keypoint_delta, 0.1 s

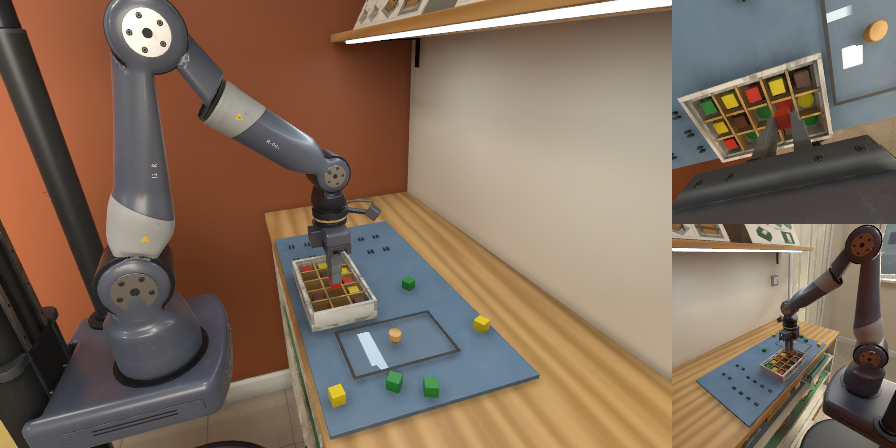R -25 420 660, 0 100 0, 27 0 -96, 21. Base. Camera 509, -2 42 91, 100 5 0

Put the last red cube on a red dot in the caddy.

R500504500501500495498500504 B500500500
